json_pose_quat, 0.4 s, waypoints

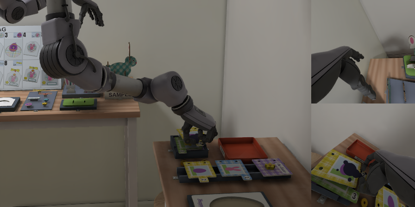R 360 -436 44, 5 9 -99, 78 -63 -2, 10, tips 15 28 108, 22 61 109, 5 44 67, -12 41 60, -27 38 55. L 593 425 282, 0 0 -100, -100 0 0, 96, tips 15 12 123, 26 -105 124, 5 -106 125, -16 -106 122, -40 -102 103. Base. Camera -656 -1325 609, 65 69 -31, 73 -68 0
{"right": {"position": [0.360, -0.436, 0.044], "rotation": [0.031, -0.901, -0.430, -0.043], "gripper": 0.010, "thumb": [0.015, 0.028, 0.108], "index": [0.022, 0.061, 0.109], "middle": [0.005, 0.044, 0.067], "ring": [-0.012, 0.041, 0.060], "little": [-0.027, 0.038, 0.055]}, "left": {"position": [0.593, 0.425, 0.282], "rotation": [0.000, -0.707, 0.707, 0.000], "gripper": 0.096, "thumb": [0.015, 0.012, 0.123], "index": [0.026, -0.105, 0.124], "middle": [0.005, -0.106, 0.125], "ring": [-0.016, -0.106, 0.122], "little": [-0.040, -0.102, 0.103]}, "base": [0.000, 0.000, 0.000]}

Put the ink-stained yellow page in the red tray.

{"right": {"position": [0.441, -0.527, 0.051], "rotation": [0.006, -0.934, -0.357, -0.018], "gripper": 0.000, "thumb": [0.016, 0.031, 0.107], "index": [0.022, 0.058, 0.108], "ring": [-0.011, 0.041, 0.061], "little": [-0.027, 0.039, 0.054]}, "left": {"position": [0.593, 0.424, 0.282]}}
